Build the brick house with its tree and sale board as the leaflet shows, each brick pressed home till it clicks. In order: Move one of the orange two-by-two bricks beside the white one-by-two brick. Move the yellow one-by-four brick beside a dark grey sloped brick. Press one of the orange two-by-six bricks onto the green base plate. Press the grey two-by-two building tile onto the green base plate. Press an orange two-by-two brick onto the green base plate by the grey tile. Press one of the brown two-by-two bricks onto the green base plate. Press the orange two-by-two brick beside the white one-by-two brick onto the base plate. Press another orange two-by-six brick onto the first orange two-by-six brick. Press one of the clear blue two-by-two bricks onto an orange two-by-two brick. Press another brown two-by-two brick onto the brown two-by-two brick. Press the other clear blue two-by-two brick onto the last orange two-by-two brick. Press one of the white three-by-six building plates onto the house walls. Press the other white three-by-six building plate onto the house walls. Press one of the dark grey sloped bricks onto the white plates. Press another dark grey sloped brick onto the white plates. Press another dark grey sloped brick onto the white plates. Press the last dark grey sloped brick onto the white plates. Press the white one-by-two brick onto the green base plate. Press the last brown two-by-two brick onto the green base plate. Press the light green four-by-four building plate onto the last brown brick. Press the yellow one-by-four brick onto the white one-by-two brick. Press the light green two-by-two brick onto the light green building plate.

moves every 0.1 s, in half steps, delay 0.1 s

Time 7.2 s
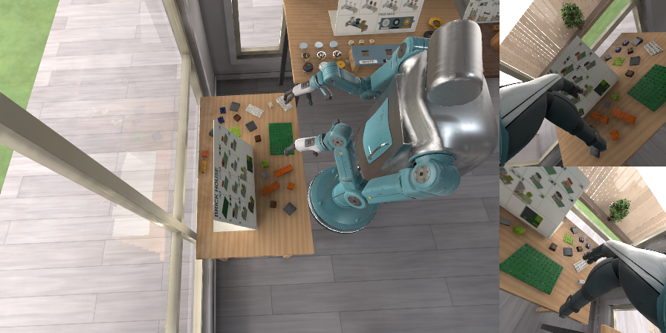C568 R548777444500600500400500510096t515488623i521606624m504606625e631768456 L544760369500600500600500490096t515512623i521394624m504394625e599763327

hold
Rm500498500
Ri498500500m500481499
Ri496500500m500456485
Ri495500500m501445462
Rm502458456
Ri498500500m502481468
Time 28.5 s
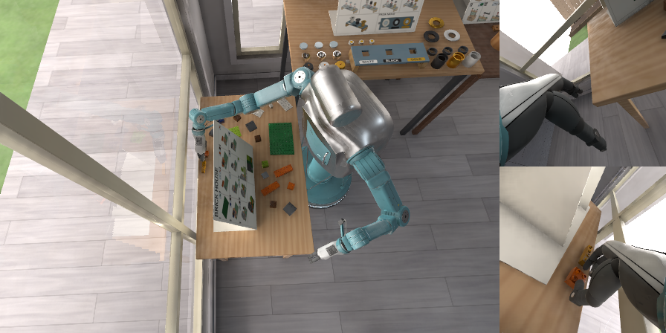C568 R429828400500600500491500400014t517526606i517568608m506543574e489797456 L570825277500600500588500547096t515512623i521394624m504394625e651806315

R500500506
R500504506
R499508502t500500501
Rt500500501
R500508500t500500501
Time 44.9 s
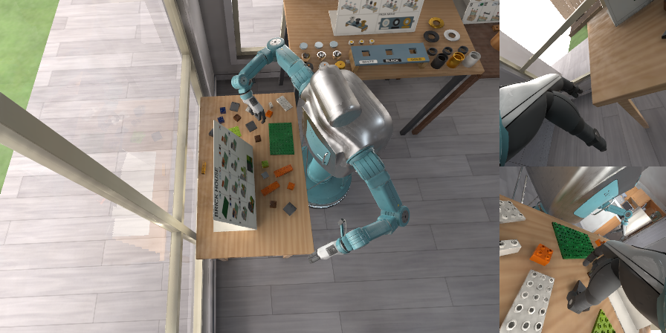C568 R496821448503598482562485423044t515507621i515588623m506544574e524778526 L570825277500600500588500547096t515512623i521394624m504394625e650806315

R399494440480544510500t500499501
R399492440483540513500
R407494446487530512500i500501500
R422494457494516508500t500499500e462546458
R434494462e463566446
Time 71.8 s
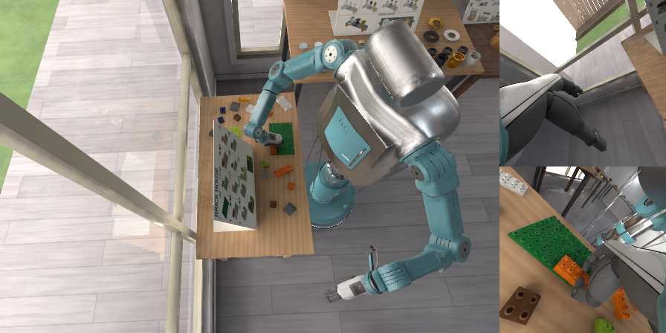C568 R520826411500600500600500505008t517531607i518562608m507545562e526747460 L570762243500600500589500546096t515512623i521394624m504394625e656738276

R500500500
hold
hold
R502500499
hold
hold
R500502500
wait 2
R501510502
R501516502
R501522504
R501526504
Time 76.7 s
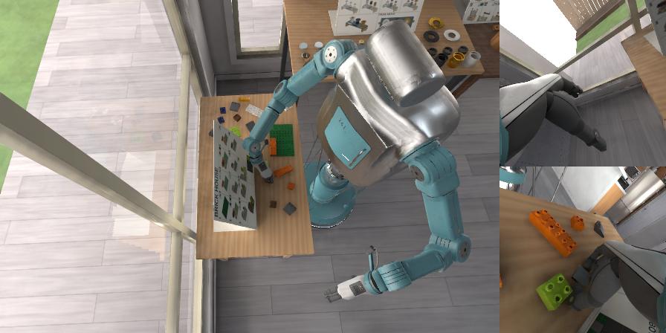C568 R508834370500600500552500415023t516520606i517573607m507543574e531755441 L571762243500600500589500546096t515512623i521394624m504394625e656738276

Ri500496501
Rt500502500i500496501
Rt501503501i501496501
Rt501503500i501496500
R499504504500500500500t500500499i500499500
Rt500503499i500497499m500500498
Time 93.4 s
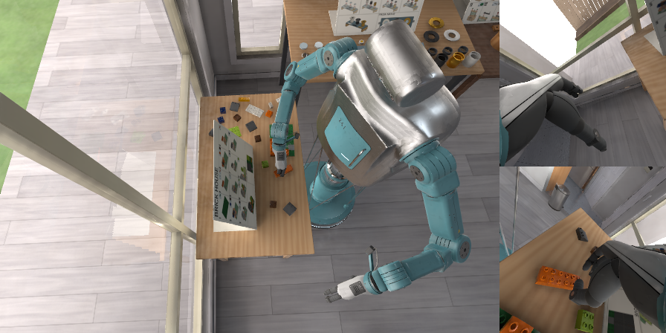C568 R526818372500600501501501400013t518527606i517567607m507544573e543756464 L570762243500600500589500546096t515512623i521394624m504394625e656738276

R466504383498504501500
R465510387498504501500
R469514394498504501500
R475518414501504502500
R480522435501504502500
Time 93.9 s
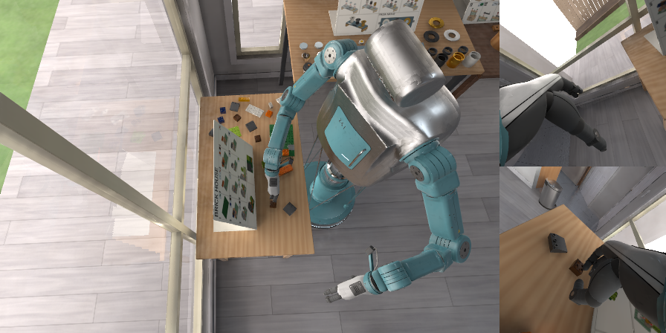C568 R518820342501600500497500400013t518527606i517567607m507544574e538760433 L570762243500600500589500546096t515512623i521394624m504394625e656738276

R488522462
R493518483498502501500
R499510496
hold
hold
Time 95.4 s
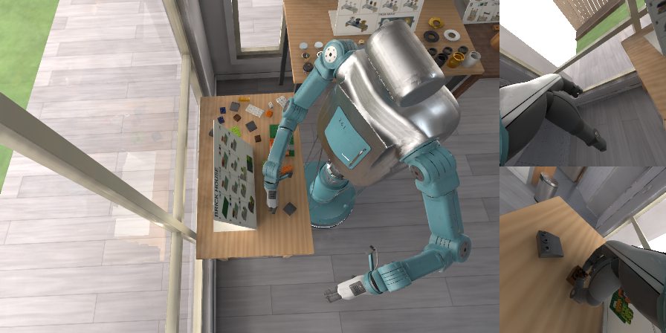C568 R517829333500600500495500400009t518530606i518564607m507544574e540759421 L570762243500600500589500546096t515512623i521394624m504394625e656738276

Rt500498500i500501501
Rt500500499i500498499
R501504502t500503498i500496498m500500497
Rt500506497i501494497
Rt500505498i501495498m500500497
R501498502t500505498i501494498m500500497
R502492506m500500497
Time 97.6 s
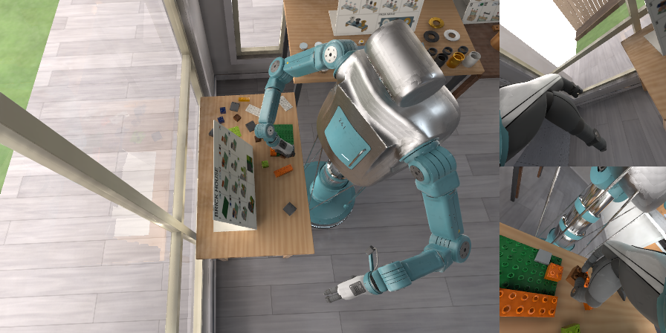C568 R532815395499600499594500467008t518531607i518562608m507545563e526744465 L570762243500600500589500546096t515512623i521394624m504394625e656738276

R515516562502452499500
R508518537502466499500
R503516518502480499500
R501508504502490499500
hold
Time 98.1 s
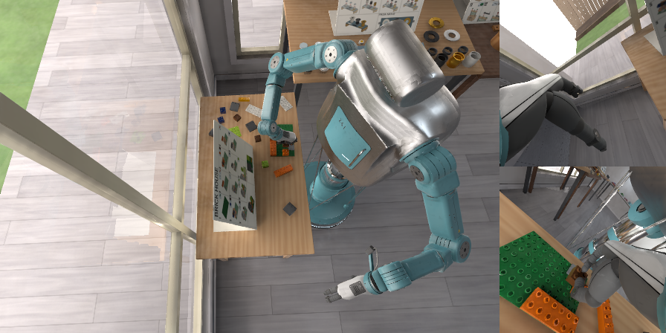C568 R536819410500600500600500503008t518531607i518562608m507545563e526742468 L570762243500600500589500546096t515512623i521394624m504394625e656738276

R500500500
hold
hold
R500512500
R500524500
R502528499
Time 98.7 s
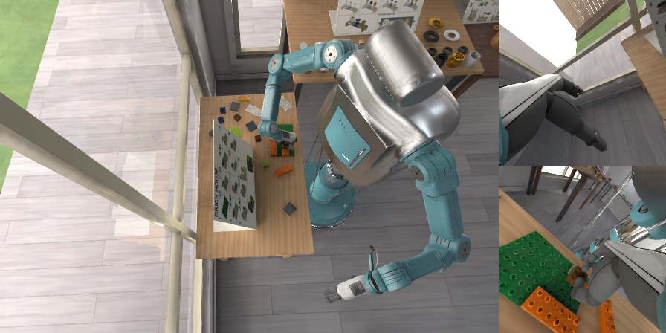C568 R536820410500600500600500505008t518531607i518562608m507545563e526743467 L570762243500600500589500546096t515512623i521394624m504394625e656738276

R499524498
R499516496
R499510498
R501508498
R501508498
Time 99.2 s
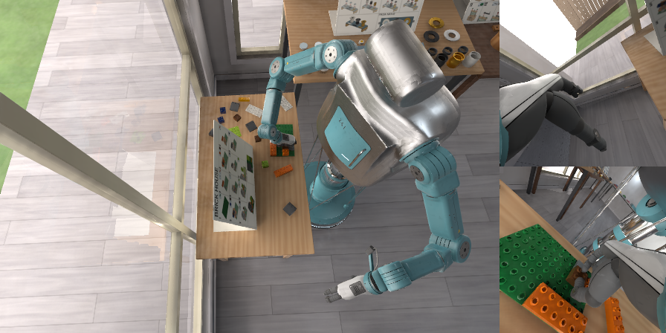C568 R536826409500600500600500505008t518531607i518562608m507545563e527745464 L570762243500600500589500546096t515512623i521394624m504394625e656738276

R502510499
R501514502
R501518502
R499518502
R501516504
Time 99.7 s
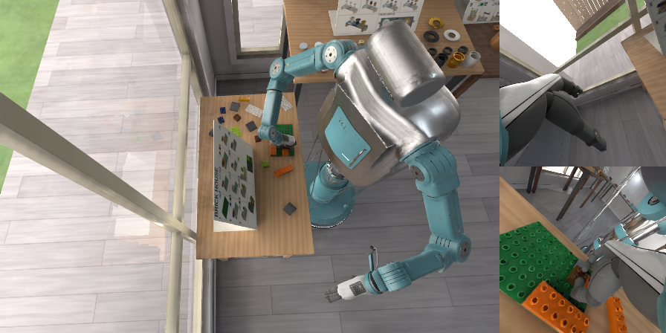C568 R536827409500600500600500505008t518531606i518562607m507545563e527746463 L571762243500600500589500546096t515512623i521394624m504394625e656738276

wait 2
R501506502t500504499i501495499
R502498501t500500501i500499500
R502492501t500499500i500501500
R501486502t500498500i500502500
R495476512500504500500t500497499i500503499
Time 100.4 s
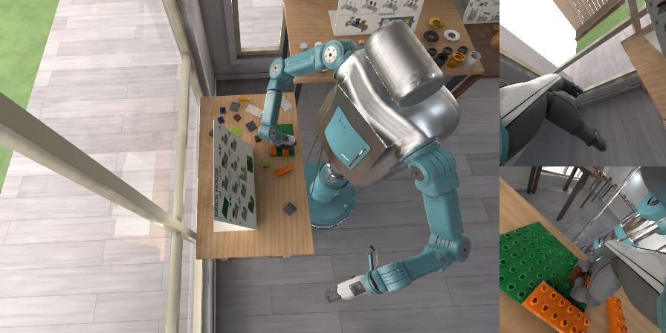C568 R536827409500600501600500505008t518530607i518562607m507545563e527746464 L570762243500600500589500546096t515512623i521394624m504394625e656738276

R488470526500510500500i500503500m500499503
R478472549500518500500m500499506
R469478570499522498500m499500507
R461484587498524499500t499500501i499501501m499500506
R456490599500526500500m500500506
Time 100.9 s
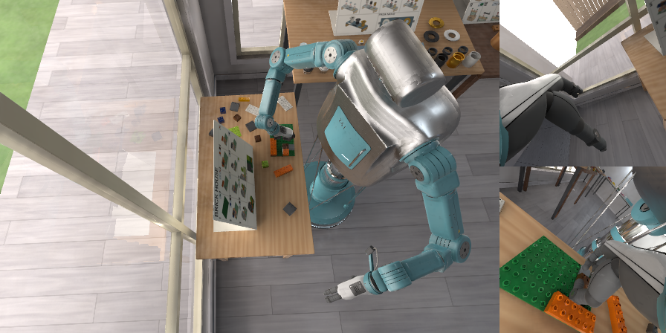C568 R532820419500600500600500494012t518527606i518566607m507544568e527738474 L570762243500600500589500546096t515512623i521394624m504394625e656738276

R455496603500526500500m500499504
R455502603500526500500m500500502
R456508599500526500500m500500501
R459514594500526500500
R467518577500524500500
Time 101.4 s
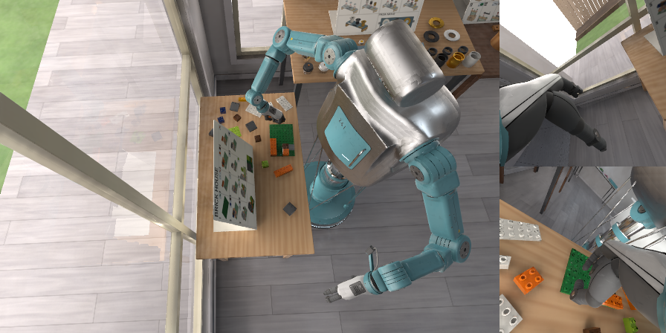C568 R520820445500600500595500470013t517527607i517567608m506544573e530726489 L570762243500600500589500546096t515512623i521394624m504394625e656738276

R474520559500520500500
R484518533500514500500
R493516514500508500500
R499510504
hold
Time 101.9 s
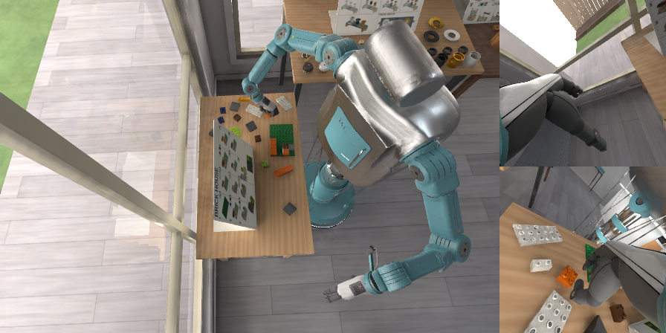C568 R514824458501600499589499455013t517527607i517567608m506544574e532725490 L570762243500600500589500546096t515512623i521394624m504394625e656738276

hold
hold
R503504512502502501500
R508508521
R507516517
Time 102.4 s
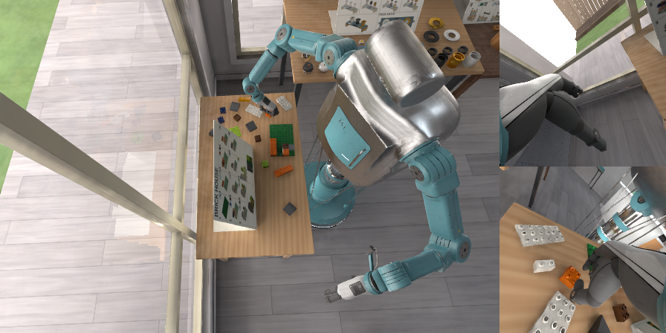C568 R515825460500600500589500454013t517527607i517567608m506544574e532726490 L570762243500600500589500546096t515512623i521394624m504394625e656738276

R504522507
R500518500
R499510498t501503500i501497500
R500504500t501505500i501495500
hold
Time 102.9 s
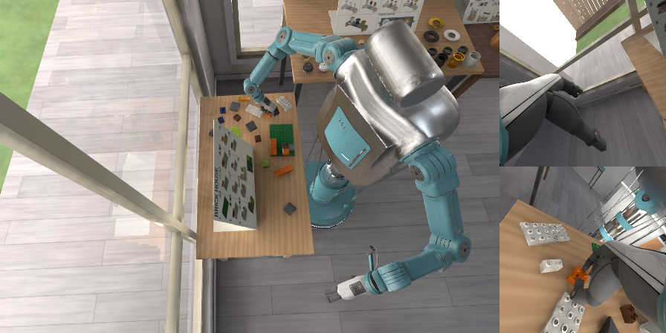C568 R515829461500600500589500454011t517529607i518565608m506544574e533728489 L570762243500600500589500546096t515512623i521394624m504394625e656738276

Ri500495500
Rt500498499i500499500
Rt500501498i501497498m500500499
Rt500504497i501495497m500500497
Rt500506497i501494497
R500500500m500500497
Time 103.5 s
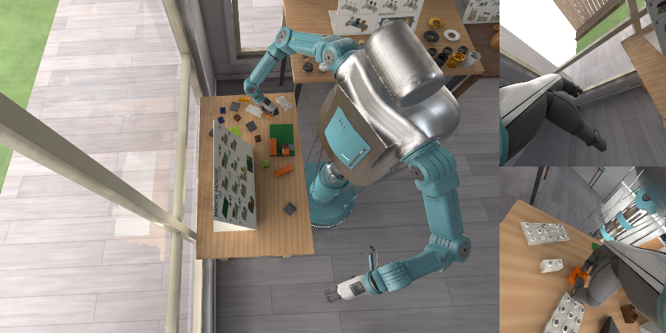C568 R515829461500600500589500454008t518530606i518562607m506544572e533728489 L570762243500600500589500546096t515512623i521394624m504394625e656738276

R501496498t500507498i501493498m500500497
R503490495t500507497m500500497
R509478481500494500500i501492497m500500497
R517468464500486500500
R527466439500480500500m500500497
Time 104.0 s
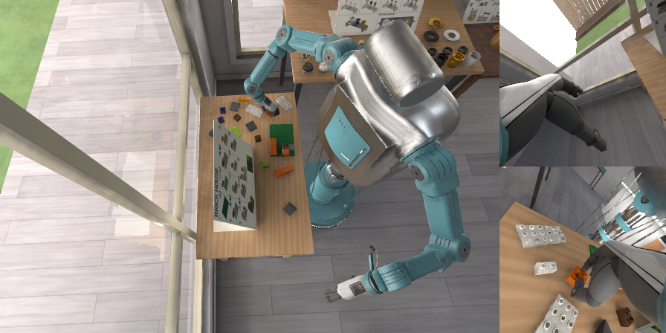C568 R517826459500600500590500457007t518531607i518562608m506544567e533726490 L570762243500600500589500546096t515512623i521394624m504394625e656738276

R536466418500474500500
R544468401499470498500m500500497
R549474396499468498500
R551482395500466500500e482542455
R545490399500468500500t501507497m500501499e479546446
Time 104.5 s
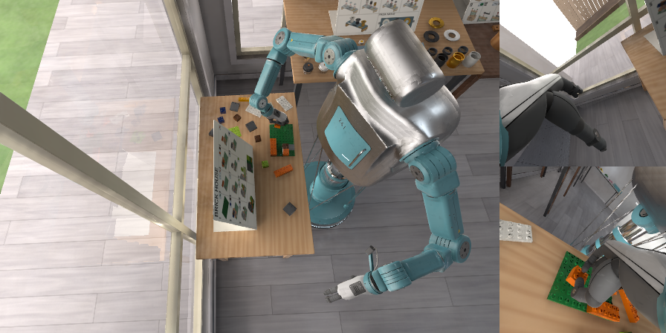C568 R528818435500600500598500482007t518531607i518562608m506544564e531728487 L570762243500600500589500546096t515512623i521394624m504394625e656738276

R537498415499472498500e485548444
R530506436499476498500
R521512461500482500500
R509514481500490500500
R502510493
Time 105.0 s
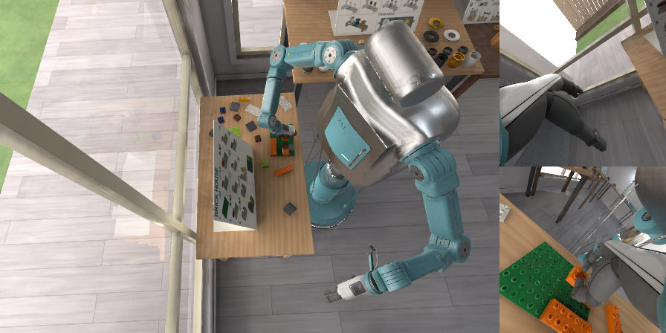C568 R536819418500600501600500504008t518531607i518562608m506545563e527739474 L570762243500600500589500546096t515512623i521394624m504394625e656738275

hold
R500500500498500501500
hold
hold
R501512502500498500500
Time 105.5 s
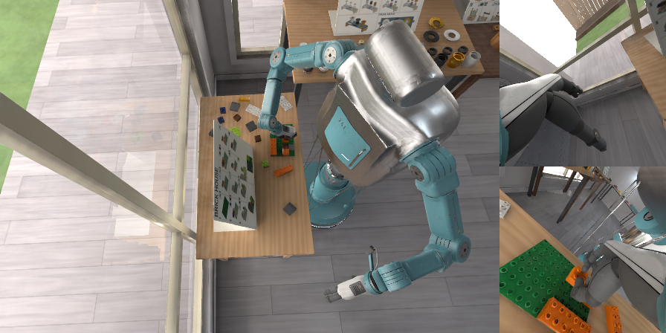C568 R536819418500600500600500505008t518531607i518562608m506545563e527740473 L570762243500600500589500546096t515512623i521394624m504394625e656738276

R502524501502496499500
R502526499
R499522498
R499518498
R499512498
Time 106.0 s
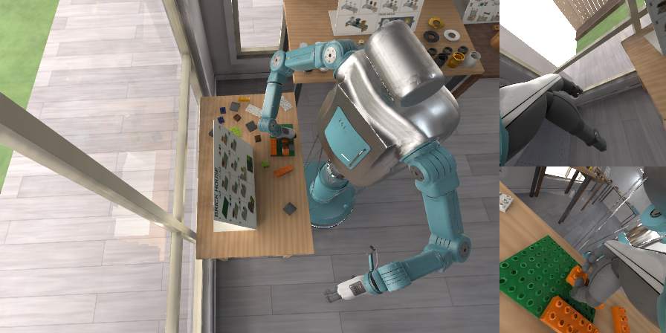C568 R536825418500600501600500506008t518531607i518562608m506545563e528742471 L570762243500600500589500546096t515512623i521394624m504394625e656738276

R499508498
R502506499
R502510499
R501514502
R501518502
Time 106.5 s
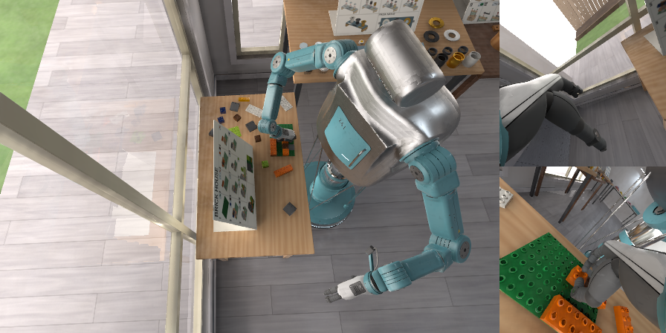C568 R536827417500600501600500506008t518531607i518562608m506545563e528743470 L570762243500600500589500546096t515512623i521394624m504394625e656738276

R501518502
hold
hold
R501506502t500506498i501494498
R502498501t500502500i500498500
R502492499t500499500i500501500
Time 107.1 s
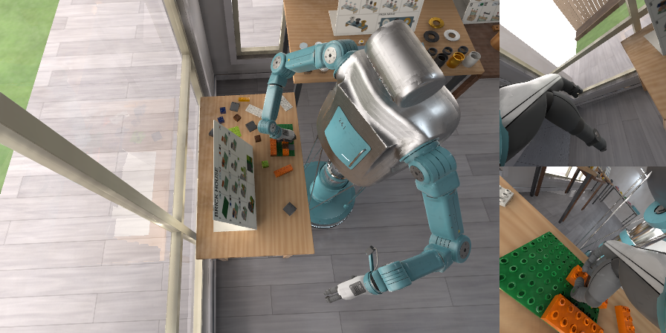C568 R536827417500600501600500506008t518531606i518562607m506545563e528744469 L570762243500600500589500546096t515512623i521394624m504394625e656738276

R501484498498502501500t500498500
R497478490498512501500t500497499i500503499
R497474480500522500500i500503500m500499503
R493476458500536500500t499498500m500500506
R490480441500548500500i499502501m500500506
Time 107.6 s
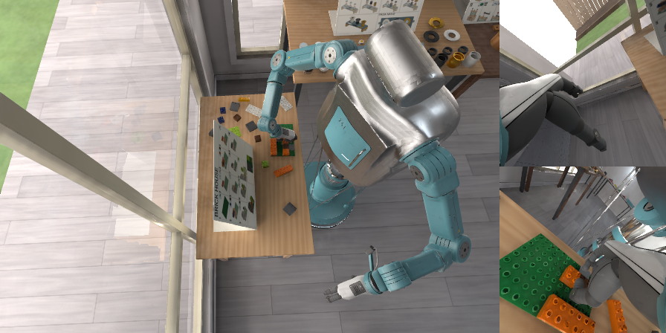C568 R536822414500600500600500495012t518528606i518565607m506544565e528742471 L570762243500600500589500546096t515512623i521394624m504394625e656738275

R488484425500556500500m500500506
R485490415500558500500m500499505
R486496410498558501500m500499504
R486502410498560501500
R485506415498560501500
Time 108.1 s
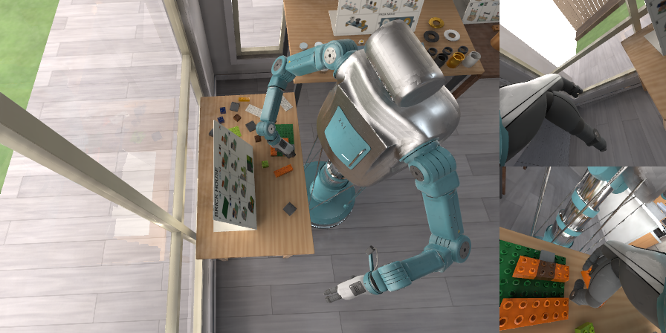C568 R532820393500600501585500447013t517527606i517567608m506543573e529746466 L570762243500600500589500546096t515512623i521394624m504394625e656738276

R487512421498558501500m500500501
R489516435498552501500
R493518452500544500500
R495516472501532502500
R499514488499520502500
